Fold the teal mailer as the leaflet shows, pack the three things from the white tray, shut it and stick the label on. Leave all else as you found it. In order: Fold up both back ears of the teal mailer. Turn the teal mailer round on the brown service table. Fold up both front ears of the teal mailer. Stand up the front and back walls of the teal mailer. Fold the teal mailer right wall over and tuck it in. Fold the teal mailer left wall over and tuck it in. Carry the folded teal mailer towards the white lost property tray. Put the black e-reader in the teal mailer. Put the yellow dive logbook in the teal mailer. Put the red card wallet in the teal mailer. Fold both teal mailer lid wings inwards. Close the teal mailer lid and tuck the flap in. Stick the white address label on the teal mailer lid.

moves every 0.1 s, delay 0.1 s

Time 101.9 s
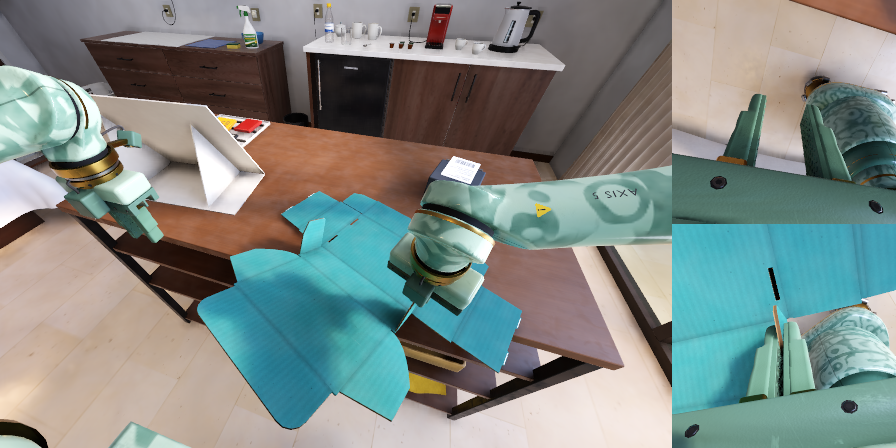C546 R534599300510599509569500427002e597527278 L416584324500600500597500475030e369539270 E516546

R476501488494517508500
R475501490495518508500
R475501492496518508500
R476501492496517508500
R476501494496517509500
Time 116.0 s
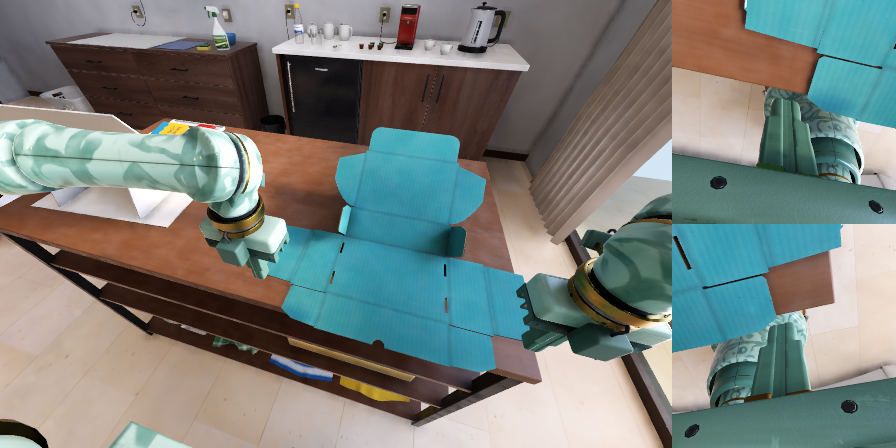C546 R571594282500600500596500474000e629524241 L468594312500600500596500473000e396536307 E516546

hold
hold
R501510499 L501510499
R502521499 L503521500
R502526500 L504526500
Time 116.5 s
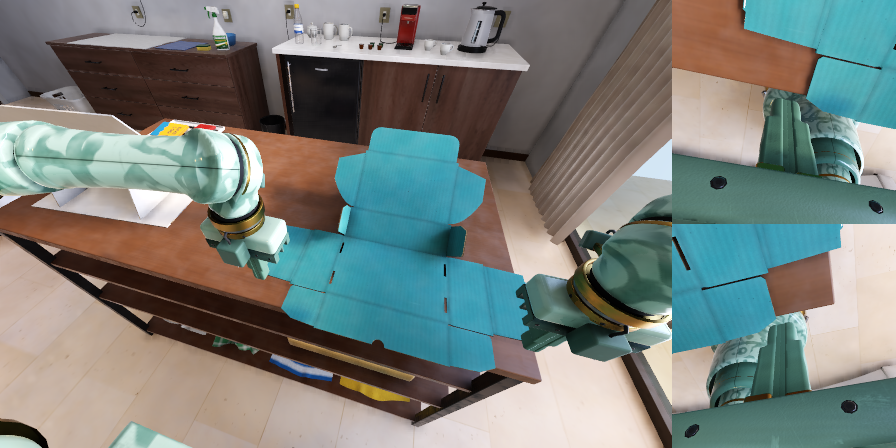C546 R571597282500600500596500474000e629526242 L468597312500600500596500473000e397539307 E516546

R502525500 L504525500
R502525499 L504525499
R502523499 L503524499
R502514499500500499500 L502514500
hold
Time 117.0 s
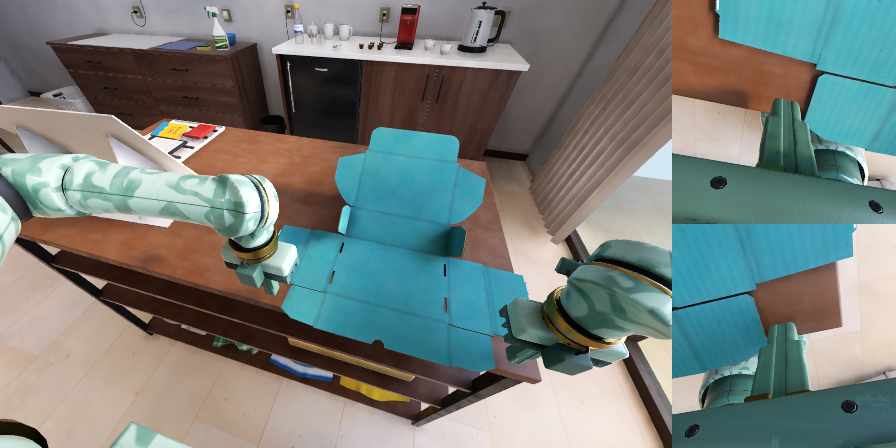C546 R572611281500600500596500474000e629532243 L470611312499600500596500473000e399546308 E516546

R500500500 L500500499
hold
hold
R500501500 L500501500
R500502499 L500502500
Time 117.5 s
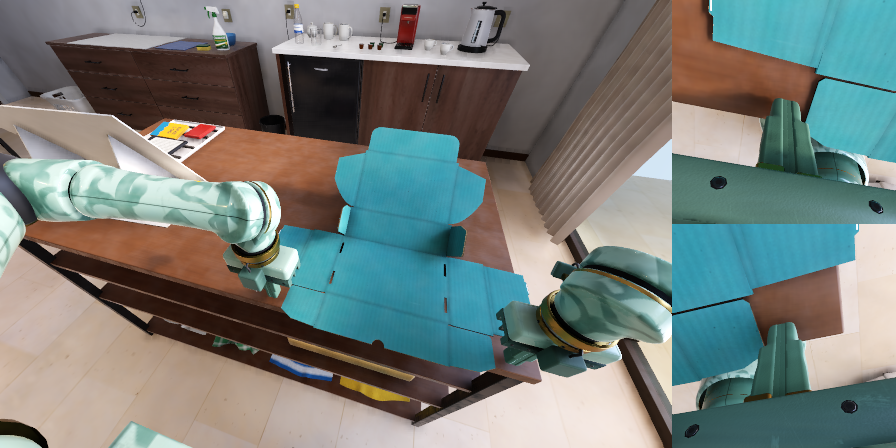C546 R573611282501600500596499474000e629532244 L470611312500600500596500473000e399546308 E516546

R500503499 L500503500
R499504499 L500504499
R499504500 L500504499
R500503500 L499504500
R500503500 L499504500
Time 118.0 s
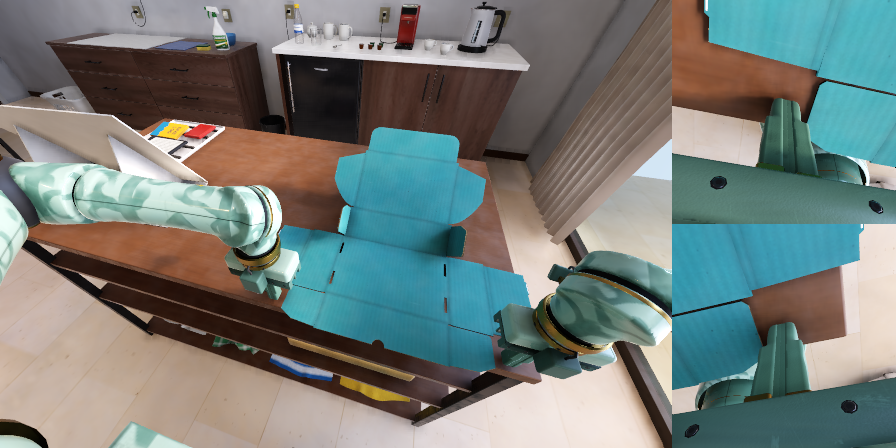C546 R572613282501600500596499473000e629533244 L470613312500600500596500473000e399548308 E516546

R500503499 L500504499
R500503499 L500504499
R500499500 L500500500
hold
hold
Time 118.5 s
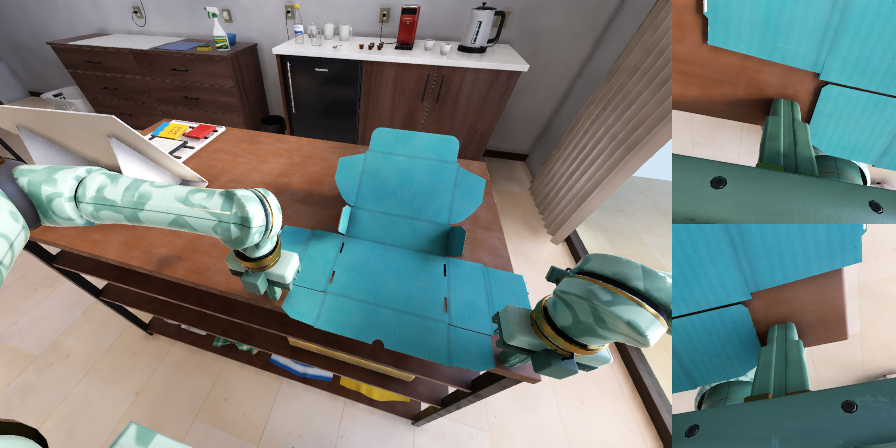C546 R572614282501600500596499474000e629533245 L470614312500600500596500473000e399548308 E516546

R500499499 L500500499
hold
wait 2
R500501499 L501500499
R500503499
R500504500
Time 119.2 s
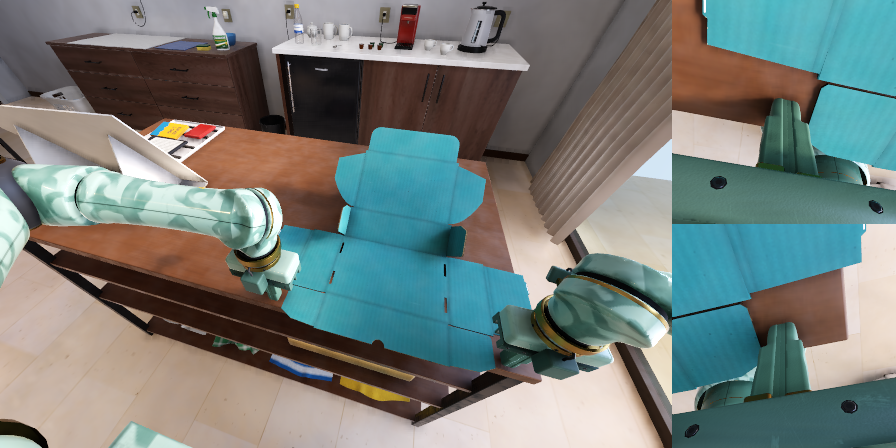C546 R573614282501600500596499474000e629534245 L470614312500600500596500473000e399548309 E516546

R500500500
hold
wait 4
L500499500
R499499500 L501499500
R497499500 L502499499
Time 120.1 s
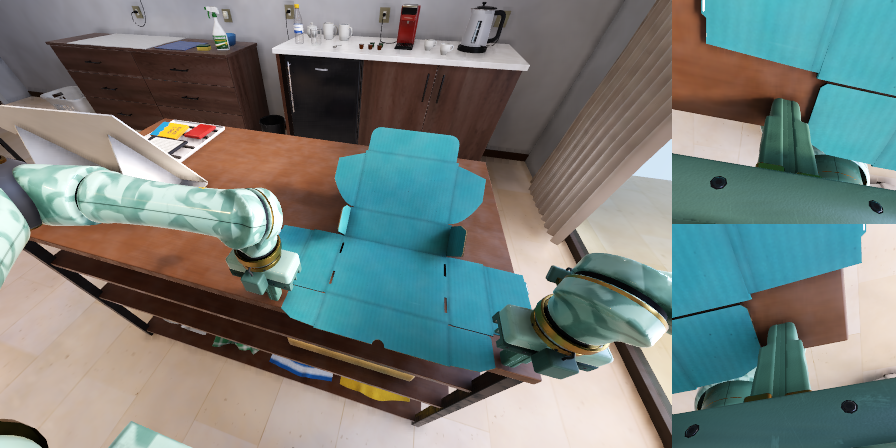C546 R573614282501600500596499474000e629534245 L470614312500600500596500473000e399548309 E516546

R496499501 L504499498
R495500501 L505500498
R495500501 L505500498
R495499501 L504500498
R495499501 L504499498
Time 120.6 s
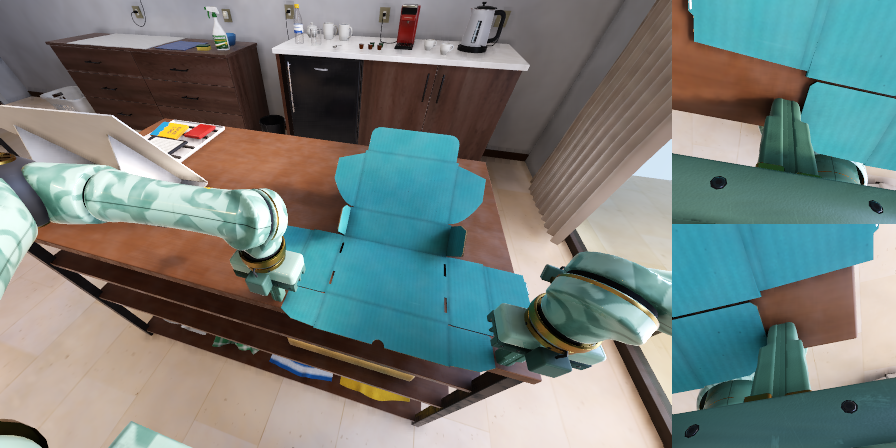C546 R570614282501600500596499474000e628534247 L473614311500600500596500473000e402548310 E516546

R494500501 L505499498
R500500500 L500500500
hold
hold
L500499499
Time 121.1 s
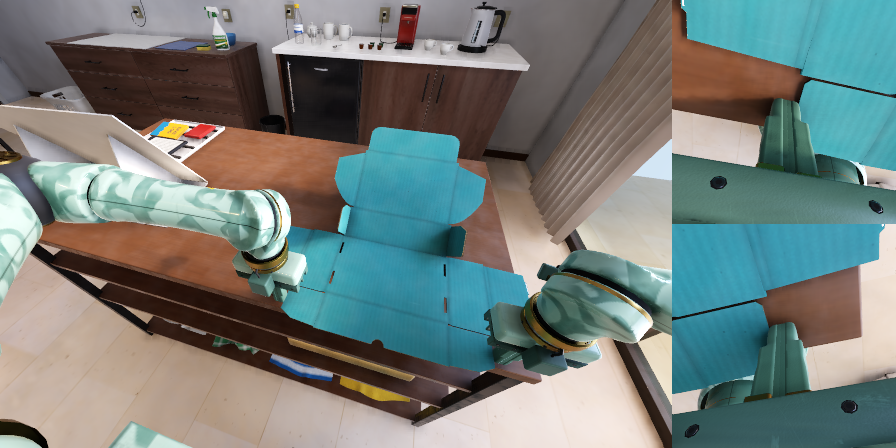C546 R570614283501600500596499474000e627534248 L473614311500600500596500473000e402548310 E516546

hold
hold
R499499499
R499498499 L501498500
R499496500 L501496500
R498491500 L502491499
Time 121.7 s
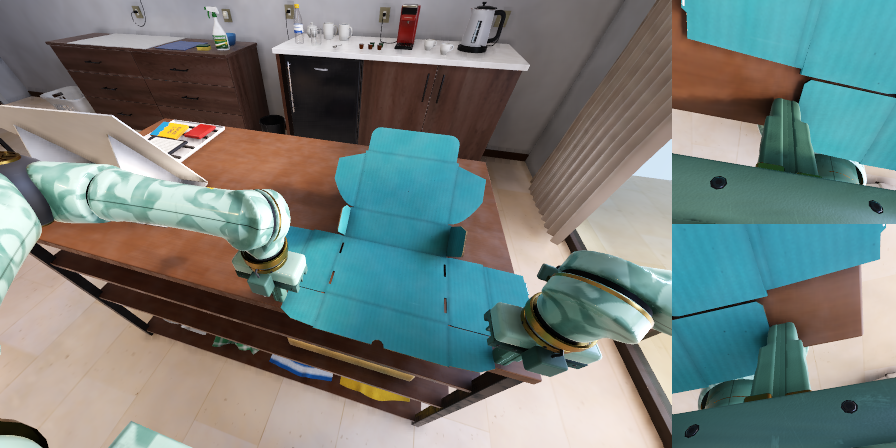C546 R570614282501600500596499474000e628533247 L473613311500600500596501473000e402547310 E516546

R497485501 L503485499
R494480501 L506480498
R490477502 L509478497
R485477504 L514477495
R482479505 L518479494
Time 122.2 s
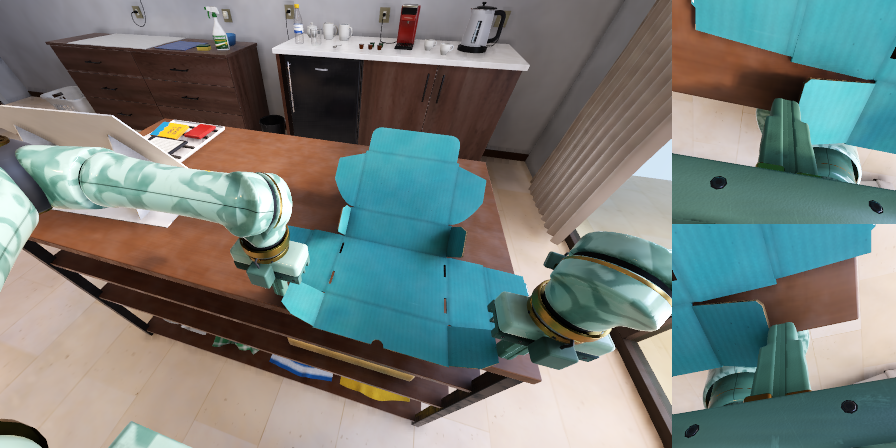C546 R567604283501600500596499473000e626528249 L476604310499600500596501473000e405541313 E516546

R479482506 L521482493
R476486507 L524486493500500500500
R473491508 L526491492
R472496508 L527495492
R472501508500500501500 L527499492
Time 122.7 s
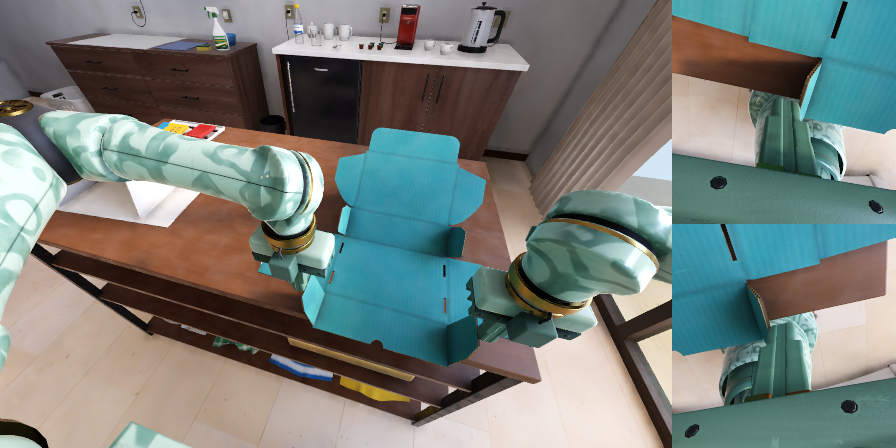C546 R555596287501600500596499474000e618524260 L488596307499600500596501473000e419535318 E516546

R473506507 L527504493
R475511507 L525509493
R477516506 L522513493
R484524504 L516521495e517520503
R491528502 L509528497
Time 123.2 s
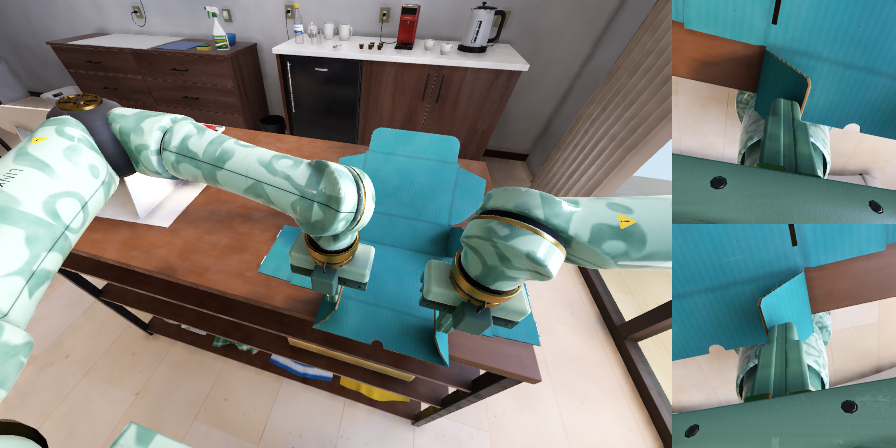C546 R541601290501600500596499473000e608529271 L501601303499600500596501473000e433539321 E516546

R496528501 L503528498
R500520500501500500500 L500520499501500499500
R506496498505500500500 L494496501504500498500
R512472496509500499528 L488473503508500497528
R515463495512500497500 L485463504512500496500
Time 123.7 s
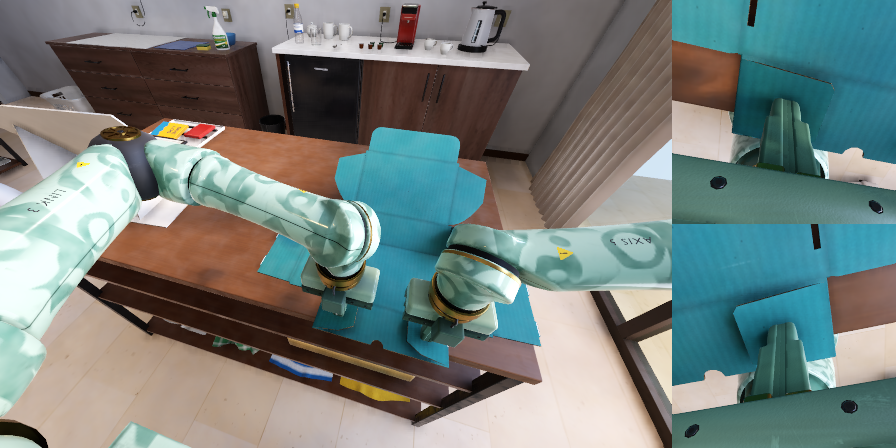C546 R542607290501600504596500473000e609529269 L501607303501600504596500473000e431541321 E516546

R516466496514500496540 L484466505513500496540
R517470497514500496532 L484470506514500496532
R516474497513500496500 L485474506513500497500
R510484497508500497500 L490484503508500498500
hold
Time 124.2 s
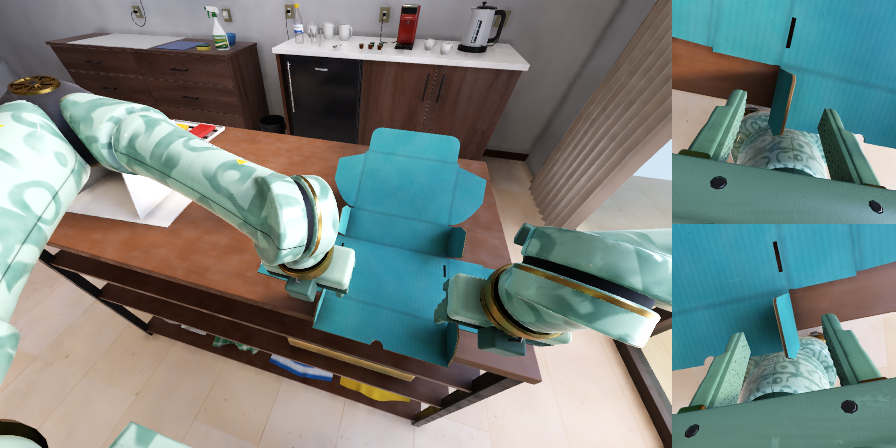C546 R550591288507596528597501474060e615518261 L493591306508596527596500473060e422529319 E516546

hold
hold
hold
L500499499
R500502500 L500502500501500500500
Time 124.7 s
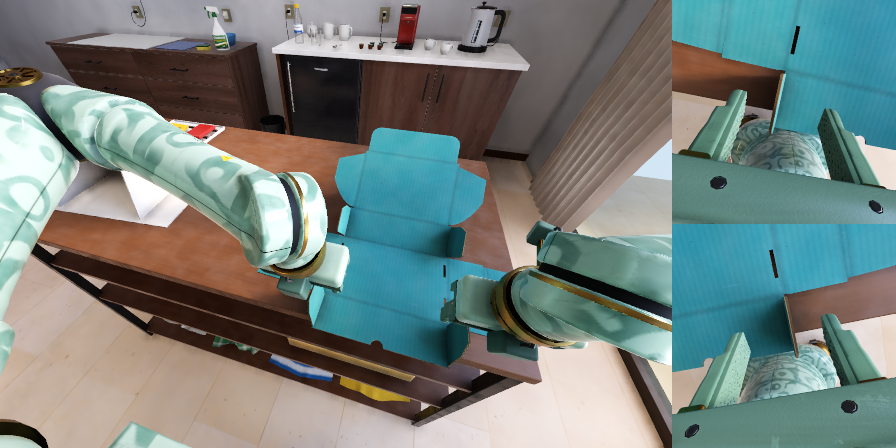C546 R551591288507596529597500474060e615518261 L493591306508596528596500473060e423529318 E516546

R501512503503500499500 L501512503503500499500e504514501
R502523506505500499500 L502523505505500499500e504524503
R502526508505500499500 L502526507505500498500
R502522507505500499500 L503522507505500498500
R501512504 L501512504
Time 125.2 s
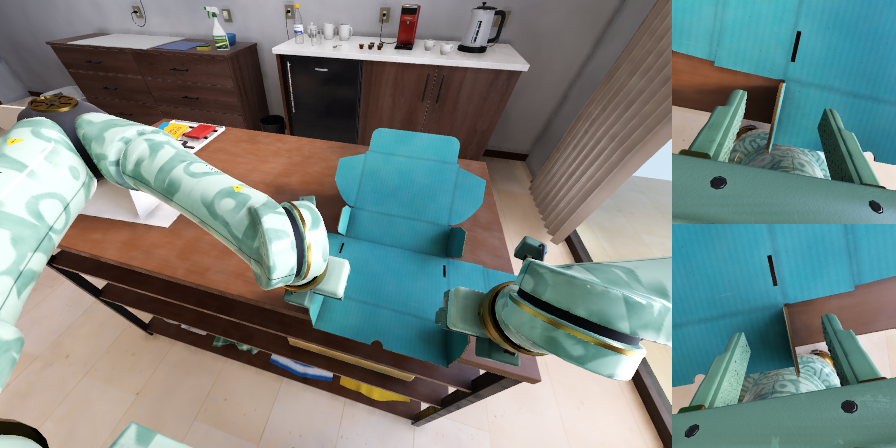C546 R551601291509594534597501474060e614524264 L493600309509593534596500474060e424539319 E516546

hold
hold
R500499499500500500460 L500500499500500500460
R500500499500500500460 L500500499500500500460
R500500500500500500460 L500500499500500500460
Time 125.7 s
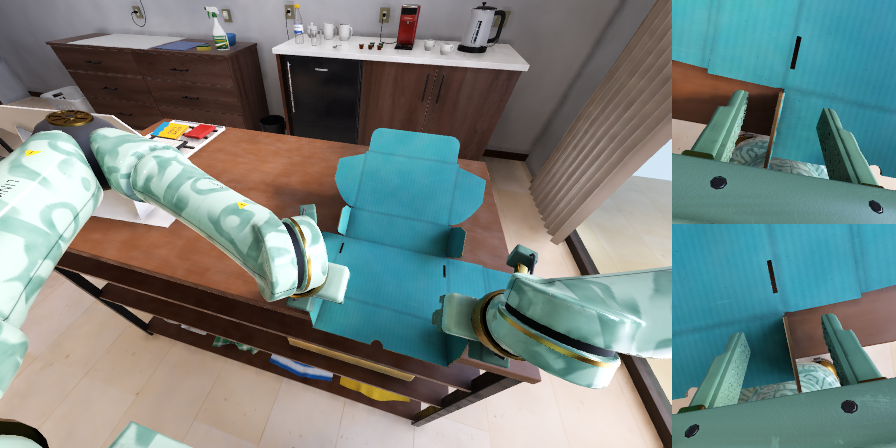C546 R552603292509593536597501474040e614525265 L494603310510593536596500473027e424540320 E516546

R499499500500500500476 L500499499500500500480
hold
R500500499
R501499500499500500500 L500499501499500500500
R502497502493500501500 L500498503493500503500
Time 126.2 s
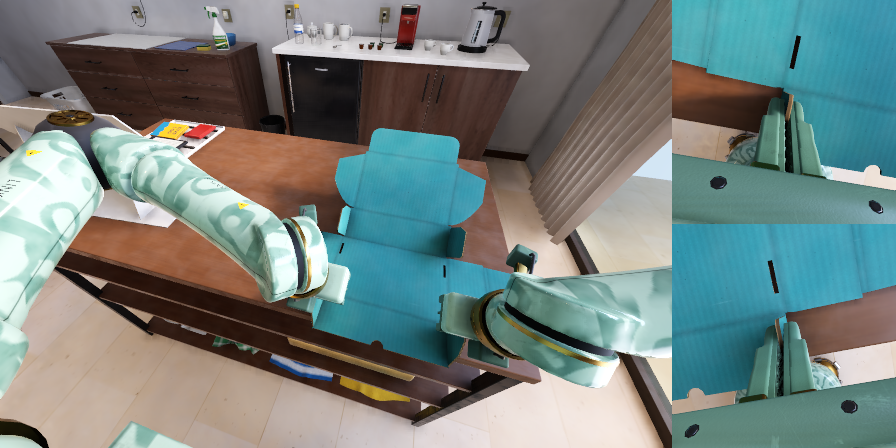C546 R551603292509593536596501474002e614525265 L494602309510593536596500473002e424540319 E516546

R502495505486500503500 L501496506486500505500
R503496506482500504500 L501495507482499506500
R502497505482500505500 L501496506482499506500
R502498505482500505500 L501498505482500506500
R502499505482499505500 L501499505482500506500
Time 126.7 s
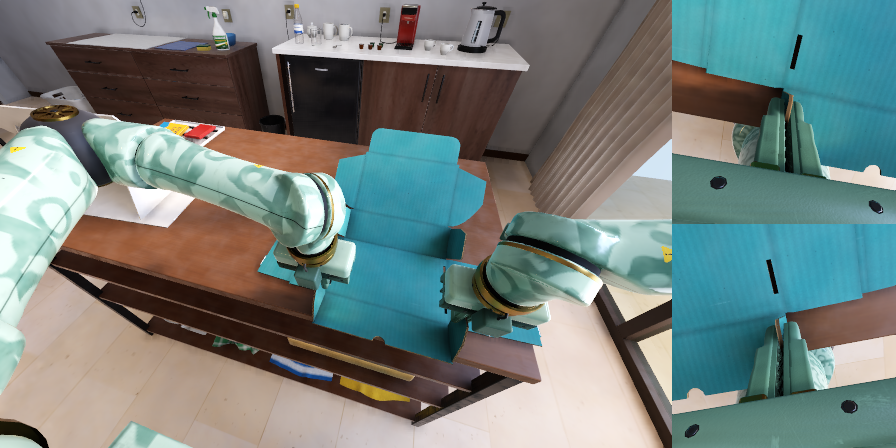C546 R552601295502600509596501473002e615525263 L495601312503600509596500473002e423538319 E516546

R502500504482499505500 L501500505481500506500
R502501504482500504500 L500501505481500506500
R502502504482499504500 L500502505482500506500
R502503504482499505500 L501502505482500506500
R502503503482500505500 L501503505482500506500
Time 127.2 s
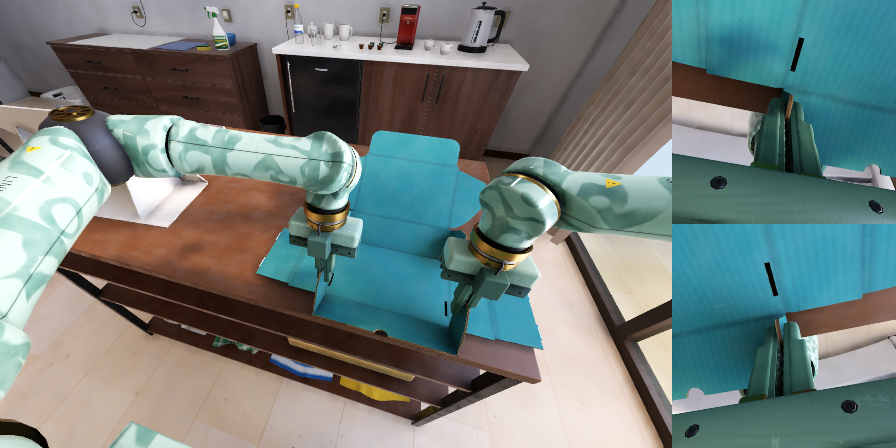C546 R553601297492597476596501473002e611529268 L495601315494597475596499474003e429539321 E516546

R502504503482499504500 L501503505482500506500
R501504504482499504500 L500504505482500506500
R502505504482499505500 L500504505483500506500
R502507505486499504500 L501506505487500505500e521511501
R502508505491499502500 L501508505492501504500e516512500
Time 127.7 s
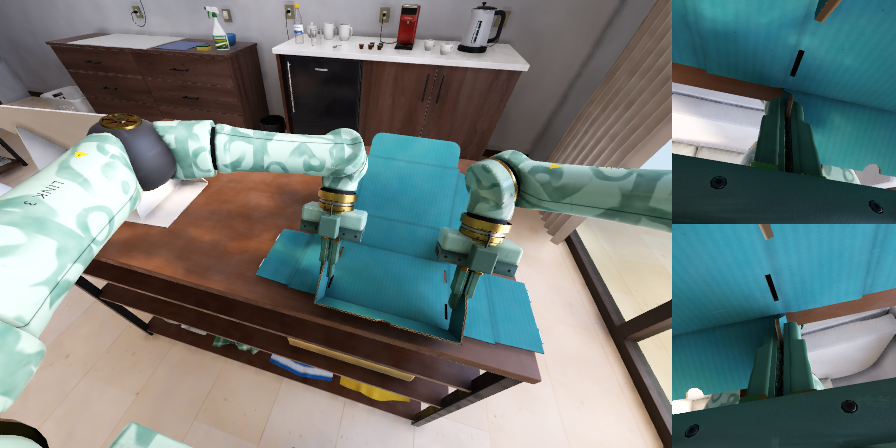C546 R554603300484582446596501473002e602534276 L496603318486582445597499474003e439543322 E516546

R502510505 L501510505496501502500
R502513505 L501512506
R503516506 L501515507
R503516505 L500516506
R502513502502499500500 L500513503
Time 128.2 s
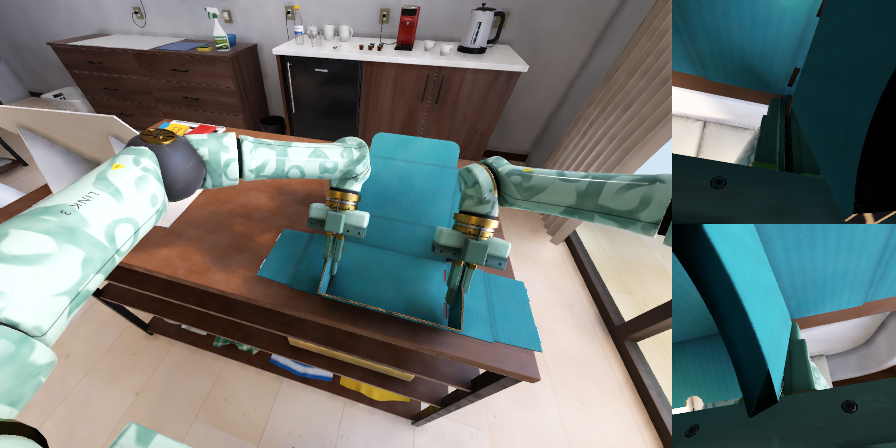C546 R555607304483578440596500472003e598537279 L497607321484578440596499474003e444547322 E516546

hold
hold
hold
R501501502500500500500 L501501502500500500500
hold
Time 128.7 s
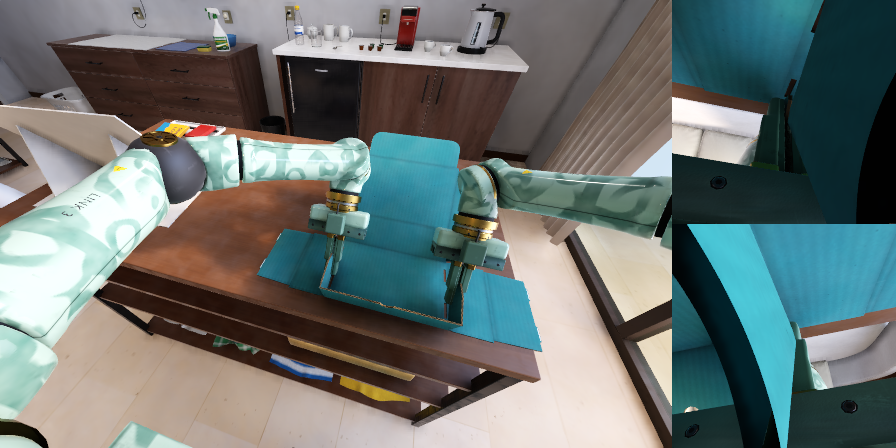C546 R555608304483580442596500472002e599537279 L497608322485580442596499474002e444547322 E516546

hold
hold
hold
R500500500500500500500 L500500500500500500500
hold
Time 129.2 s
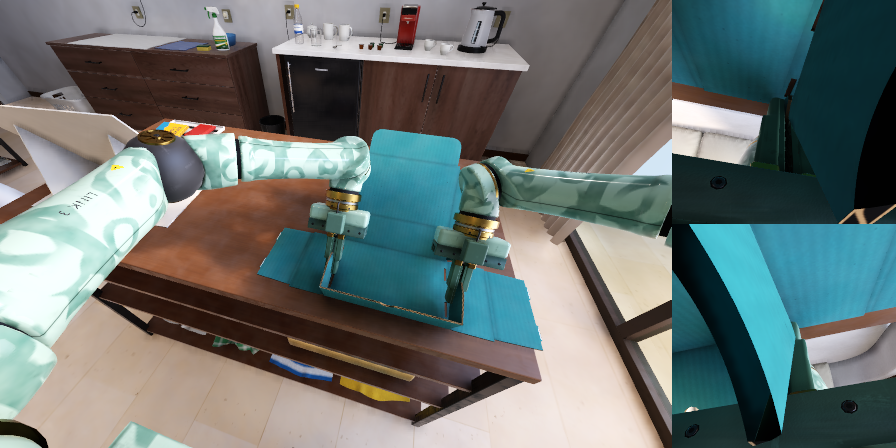C546 R555607304483580443596500472002e599537278 L497607322485581443596499474002e443546322 E516546

hold
hold
R500500500500500500500 L500500500500500500500
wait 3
R500500500500500500520 L500500499500500500520
hold
hold
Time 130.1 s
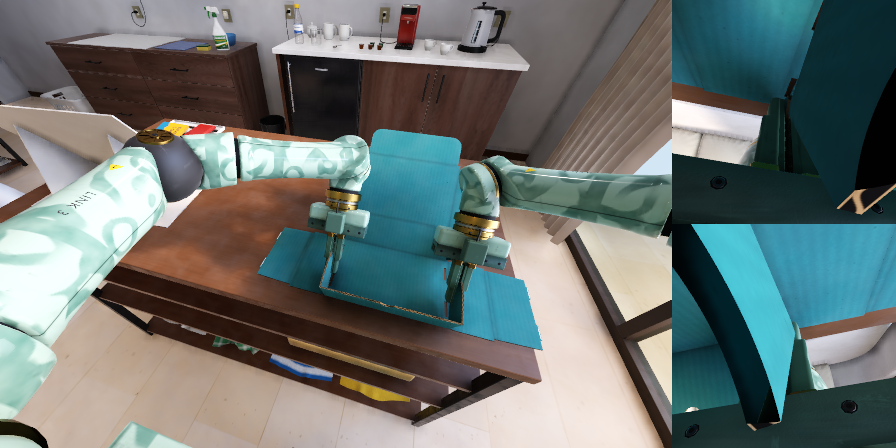C546 R555607305483581443596500472022e599537278 L498607322485581443596499474022e443546321 E516546

hold
R500500499500500500523 L500500500500500500523
hold
R500499499
R499497497503501499500 L499500498501500500500
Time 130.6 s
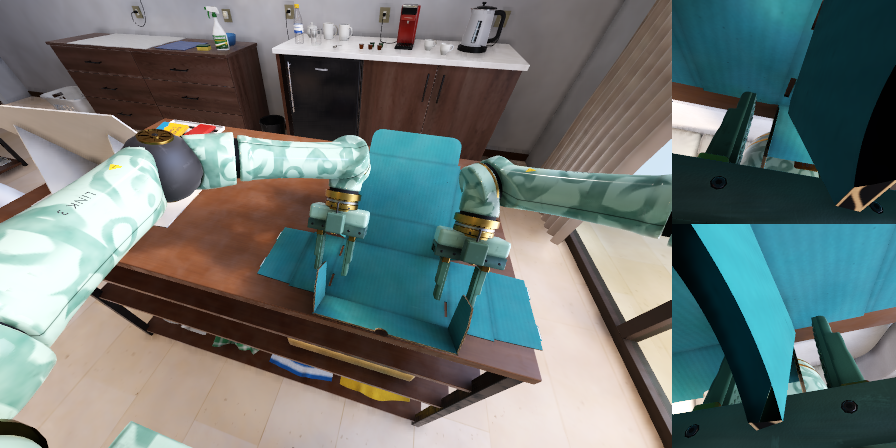C546 R555607304483581443596500472045e599537278 L498607322485581443597499474045e443546321 E516546

R499495496509502497500 L498501497503500500500
R499490496514504495500 L498498497505500499500
R499485498516506494503 L499494499507500498500
R499483499516506494500 L500492500508500498500
R499482499516506494500 L500491501509500497500
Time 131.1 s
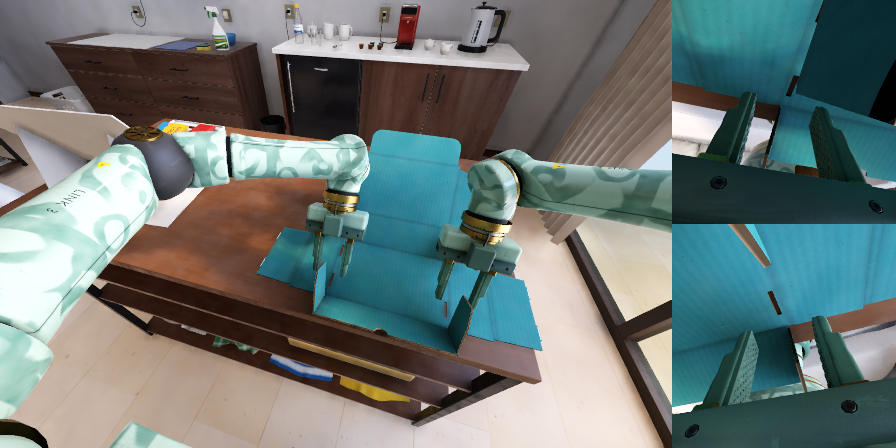C546 R555603303487592463594499465048e608530271 L497606321487586451596500474045e439544322 E516546

R500481499517505495500 L500491501509500497500
R500481499517505495500 L500491501508500498500
R500482499516506494500 L500491500508500498500
R500482500515507494505 L500491500508500497503
R500483499513510495500 L500491501508500497500
